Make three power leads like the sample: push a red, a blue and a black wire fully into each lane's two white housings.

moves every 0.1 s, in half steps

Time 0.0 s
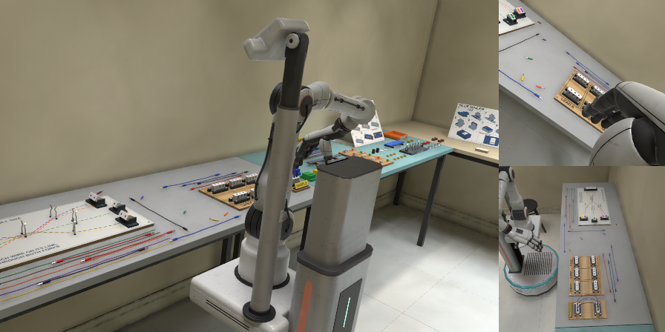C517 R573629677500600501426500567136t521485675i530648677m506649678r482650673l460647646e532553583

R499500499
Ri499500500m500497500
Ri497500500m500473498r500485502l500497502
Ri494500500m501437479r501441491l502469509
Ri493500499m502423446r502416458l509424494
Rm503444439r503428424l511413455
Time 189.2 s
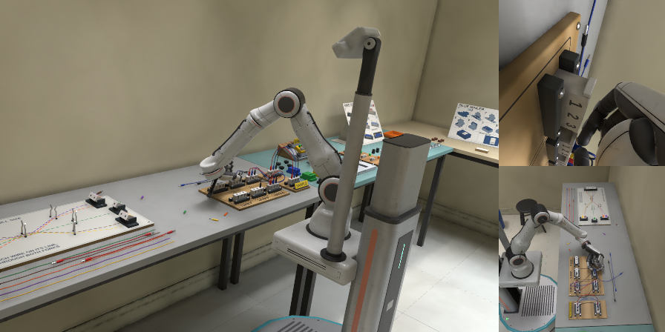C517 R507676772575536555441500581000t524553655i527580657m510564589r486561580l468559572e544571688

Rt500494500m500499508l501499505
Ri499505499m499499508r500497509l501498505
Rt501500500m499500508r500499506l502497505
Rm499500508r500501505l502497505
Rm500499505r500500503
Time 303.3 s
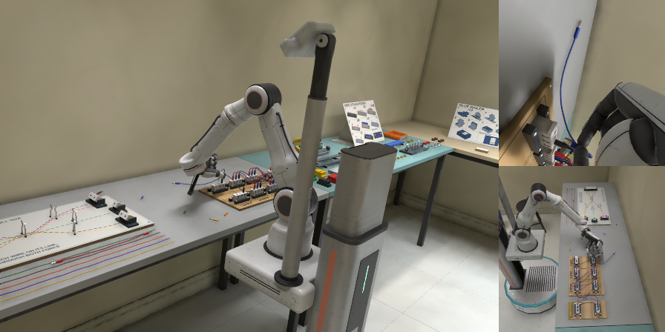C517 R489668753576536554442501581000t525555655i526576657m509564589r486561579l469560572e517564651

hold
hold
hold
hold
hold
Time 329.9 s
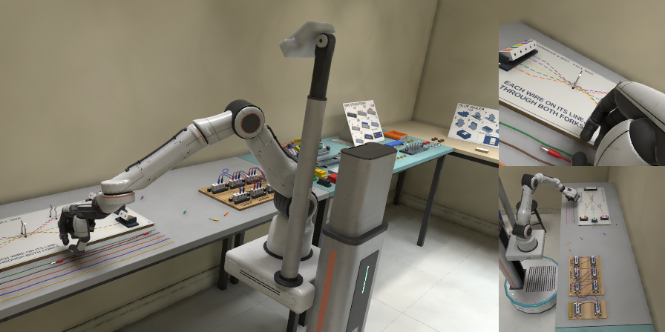C517 R380682584479598498432487572007t524546655i525587657m509562605r486558593l470556584e502573601

R491502492499500504500
hold
hold
hold
hold
hold
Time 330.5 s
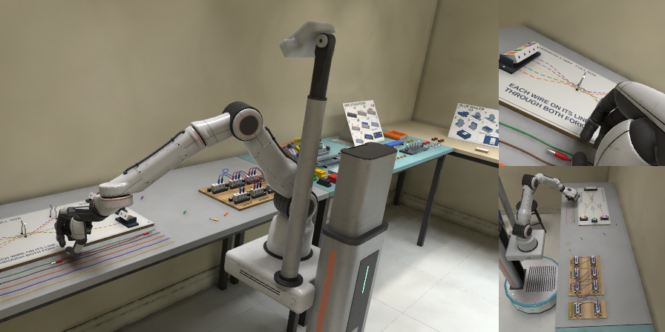C517 R379682583478597497432486572007t524546655i525587657m509562605r486558593l470556584e501573601

R503498503
hold
hold
R500500500
R497510497500498500500
R494520492
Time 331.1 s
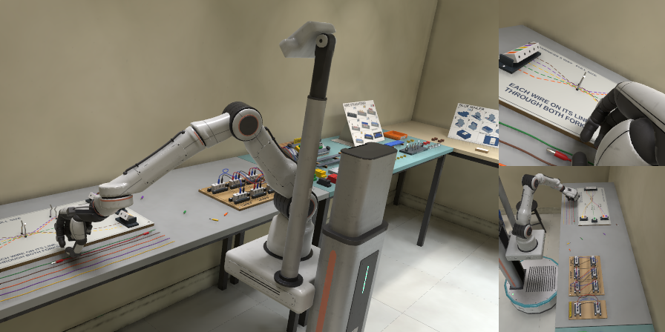C517 R379683583478597497432486572007t524546655i525587657m509562605r486558593l470556584e501574601

R491530489501498499500
R491536486501496499500
R494528492
R499516496
R500504500
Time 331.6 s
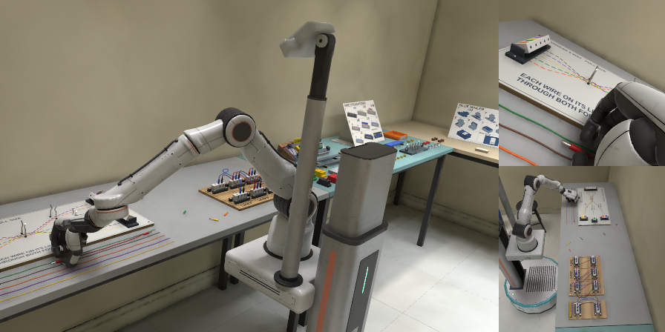C517 R376690580479598498430486570006t524547654i525587657m509562605r486558593l470556584e496578598

Rt501500500
R501504501
hold
Rt501501501i501497500
R501502501t501503501i501495500
Rt500503501
Rt500503501i500495500
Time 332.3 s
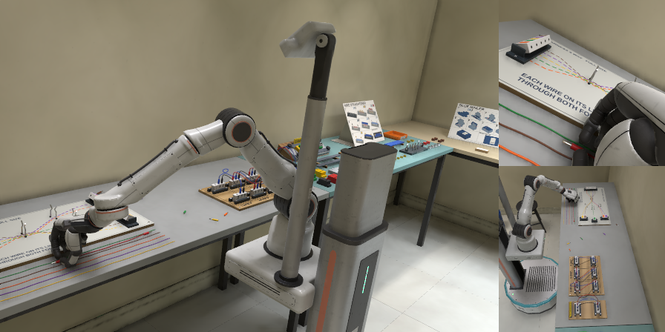C517 R376691580479598497430487570001t525550654i526583657m509562605r486558593l470556584e496578598

R501500501t500502501i500495500
Rt500502501i500495500
Rt500503501i501495500
Rt500504500i501495500
Rt500504500
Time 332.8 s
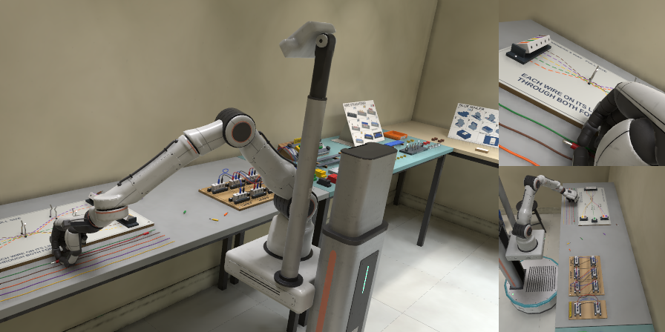C517 R376691580479598498430486570000t525554655i527577658m509562605r486558593l470556584e496578598

Rt500501499i500497498
R501502501t500503498i500496497m500500498r500500498l500500498
Rt500504498i501494497m500500496r500500496l500500497
Rt500505498m500500495r500500496l500500497
Rt500506498i501494497m500500496r500500496l500501497
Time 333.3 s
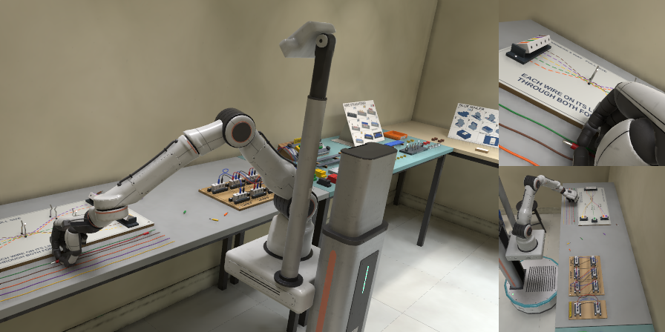C517 R376691580479598498430486570000t525554655i526576657m509562601r486557590l470556581e496578598

Rt501507497i501493496m500500496r500501497l501501497
hold
R501500501t501508497i502492496m500500497r500501497l501501498
R501494501
R503484500t501509496i502491495m499501497r499501497l500501498
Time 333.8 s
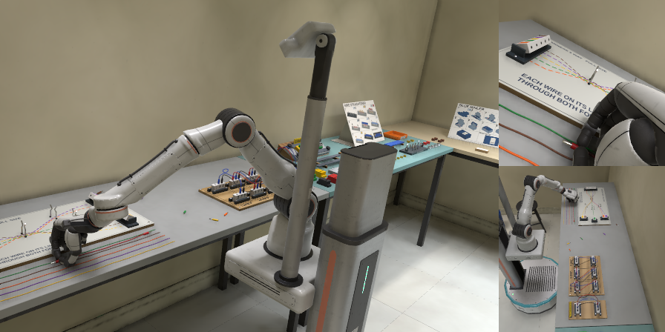C517 R376690580479598498430486570000t525554655i527576657m510562597r486558586l470558578e496578598

R503470500t501510495m500501497r499501497l500500498
R501464501t501508496i501492495m500500496r500501496l500501497
R501474501t500506497i500494496m500500496r500501496l500501497
Rm500501496l500501497
Rr499502498
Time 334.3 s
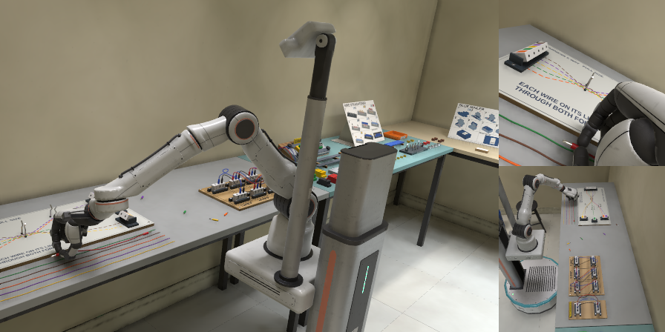C517 R376685580479598498430486570000t524554655i526576657m509563591r486559581l469559574e498576599

Rr499502498
R501496501
R506484506
R510466510
R516438518500500497500
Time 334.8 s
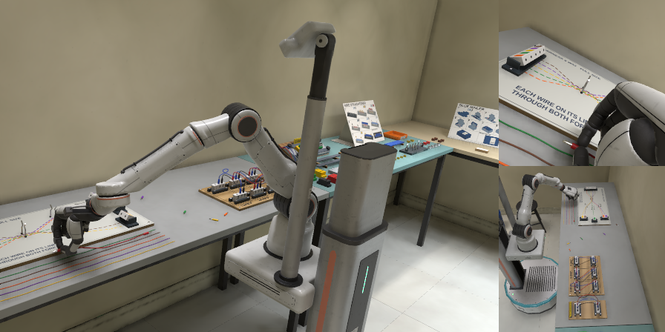C517 R378680581479598498430486570000t524554655i526576657m509564590r485561580l469559572e500574600

R523418525500498492500
R524402530501498484500t501507496i501493496m500500499
R523400531503498477500t501509496i501492496
R523400534504496476500t502510495i502490495
R524404541504496476500t501511495i502489494
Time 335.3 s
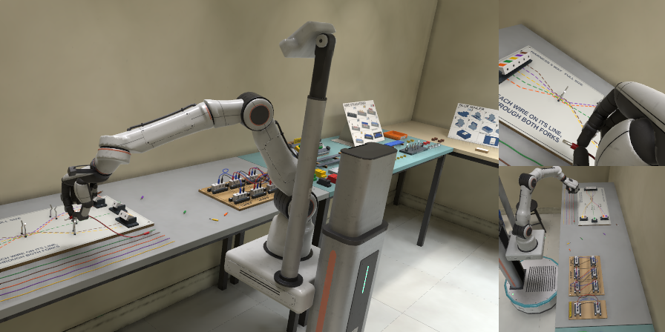C517 R384655590494600499427496568000t524554655i526576657m509564589r485561580l469559572e509566607

R526410551508496480500t502512494i503488493
R527416561513496482500t502514493i503487492
R528420565516496484500
R527420566516496484500
R528422565514496486500t501513493
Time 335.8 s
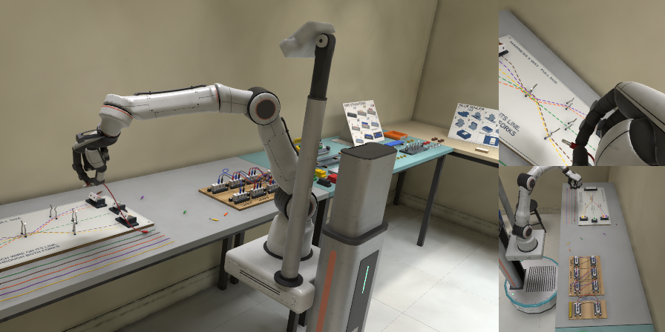C517 R392633606509599510424500566000t526554655i529575657m509564589r485561580l469559572e514563612

R528420568517496486500
R530420569517496486500
R528420568517496486500
R528420568517496486500
R528422568518494487500
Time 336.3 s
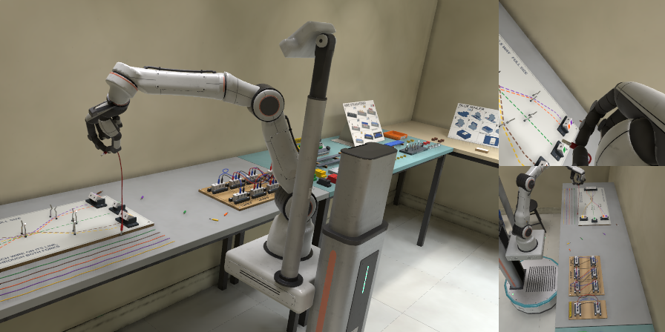C517 R400612625519595524422500562000t526554655i529575657m509564589r485561580l469559572e517561616

R526430573518494487500
R526442579516496487500
R523464588517496486500
R520482596518496487500
R517496602517496489500
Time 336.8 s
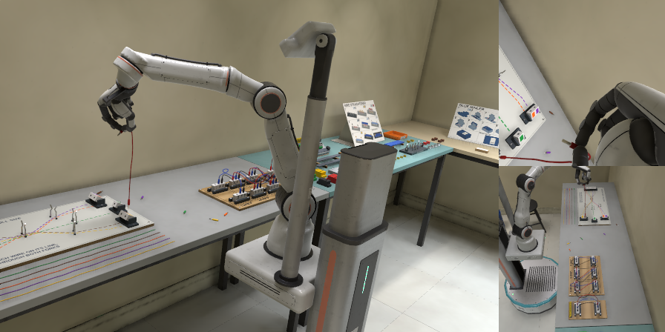C517 R407601649528588539419500559000t526554655i529575657m509564589r485561580l469559572e519559620

R517500605517496489500
R519502606517496489500
R519502603518496490500
R517502605518494490500
R517502605518494490500
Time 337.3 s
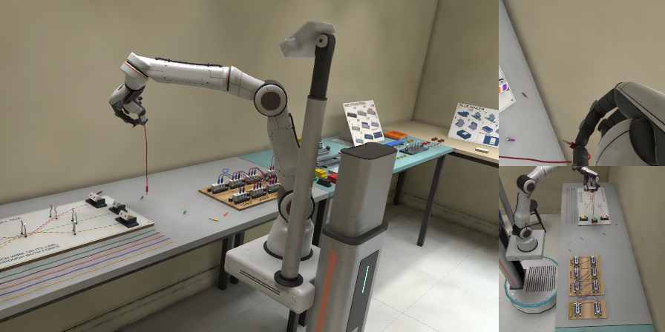C517 R411602678535577552417501555000t526554655i529575657m509564589r485561580l469559572e521558625

R517500605518494490500
R519500603518496493500
R520502605518496493500
R519502603518494490500
R517502605518494490500
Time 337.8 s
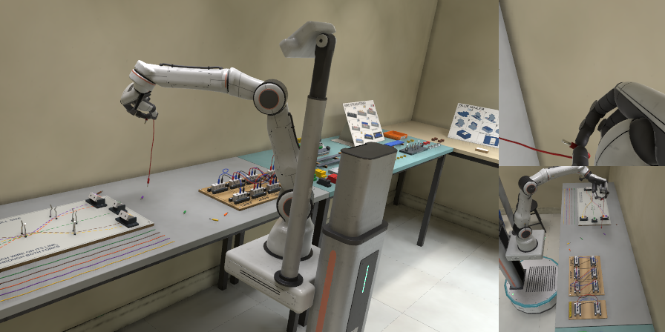C517 R416601707540565565415501552000t526554655i529575657m509564589r485561580l469559572e522558630

R517502605518494493500t502514493
R520502605518494493500
R520502602517494491500
R517504596517494491500
R514504585514494494500
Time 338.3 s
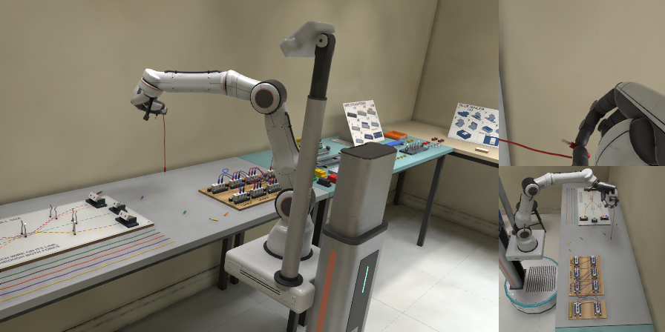C517 R421602735542551575413501548000t526555655i529575657m509564589r485561580l469559572e521559636

R513500569511496497500
R511498557
R507498533503498500500
hold
hold
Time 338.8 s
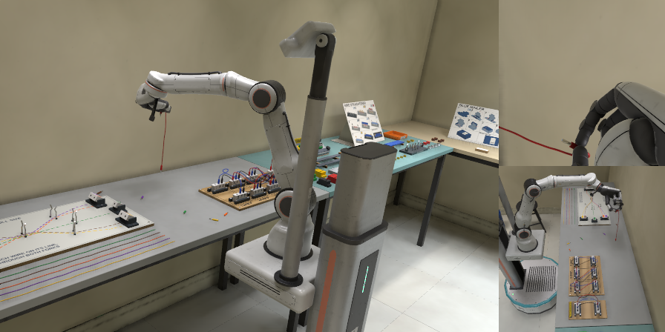C517 R423602745542547577412500547000t526555655i529575657m509564589r485561580l469559572e520560639

Rt502510495i499491495
Rt502507496i499494496l500500499
hold
Ri500494497
R503498497l501500500
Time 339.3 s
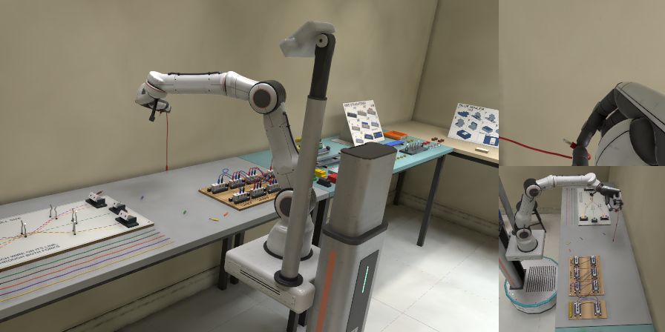C517 R422602745542547578412500547000t526554655i526576657m509564589r485561579l468559572e520560639

hold
hold
hold
hold
R506502520
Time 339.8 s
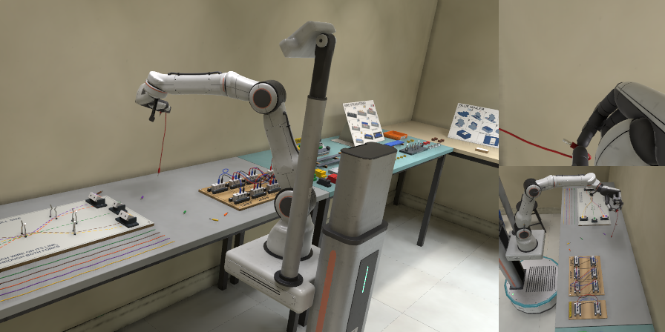C517 R422602745541547578412500547000t526554655i526576657m509564589r485561579l468559572e520560639

R509510537
R511532534i501494497
R510554518t502509495i502493496
R511574506t502510495i502491496
R511584500t501509495i501493496
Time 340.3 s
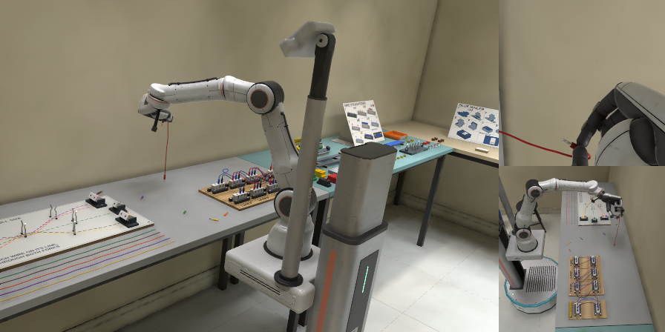C517 R425615751542547578412500547000t526554655i527575657m509564589r485561579l468559572e519561642

R510588499t501508496i500494497
R513586499t501509495i501493496
R523578500501504499500t502510495i502491496
R537570500501508499500t502512494i502490495
R559556500501514499500t502513493i502489494
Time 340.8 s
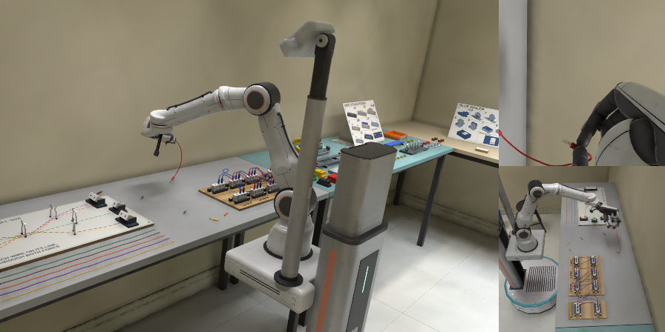C517 R431637751545546576414500551000t526554655i527575658m509564589r485561579l468559572e516563643

R581542501503518497500t502514492i502488493
R592534501504522496500
R593532503504524496500
R593532503504524496500
R596530503506524494500
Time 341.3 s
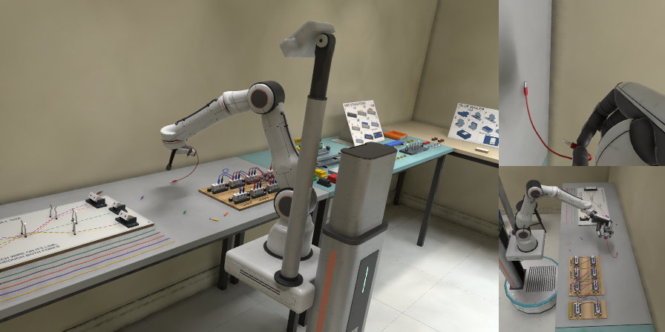C517 R456647751560542568425500567000t526554655i526575657m509564589r485561579l468559572e519561643

R596530503506524494500
R595532504504524493500
R591534503503524494500
R583536501504522496500
R566540498503514497500
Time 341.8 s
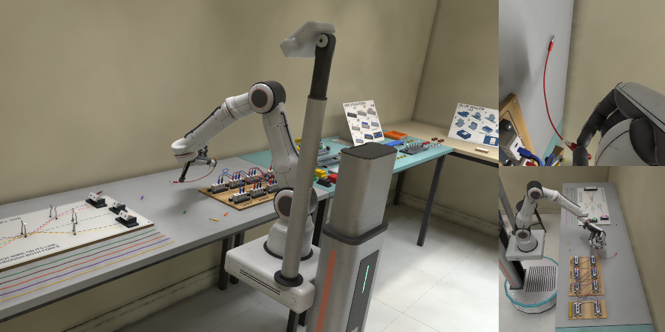C517 R480656751574537556440499580000t526554655i526575657m509564589r485561579l468559572e520561645

R545546497500508497500
R528548497500504497500
R518548496t502513493i502489494
R510536496t501509495i501493496
R508522497t501510494i501492495
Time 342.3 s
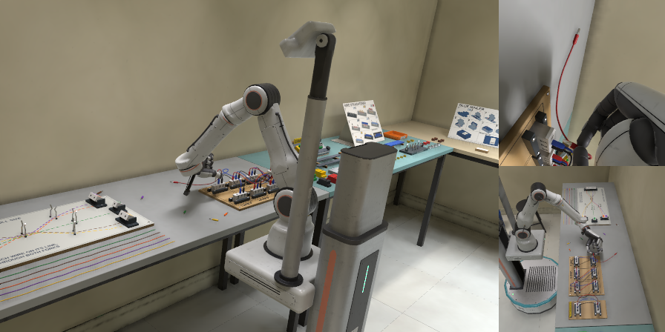C517 R485668750576536555441500581000t525554655i526575657m509564589r485561579l468559572e516564649

R504508499t501509495i501493496
Rt501507496i501495497
hold
hold
hold
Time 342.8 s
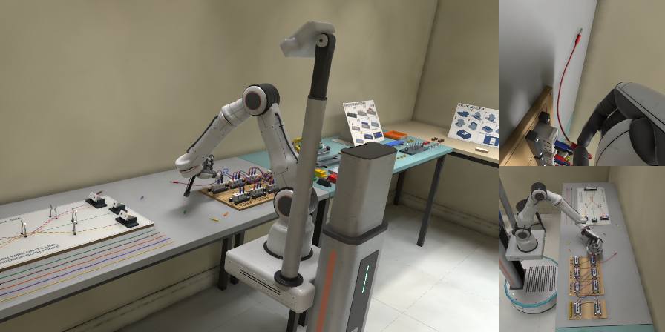C517 R486668750576536555441500581000t525554655i526576657m509564589r485561579l468559572e516565649

hold
hold
hold
hold
hold
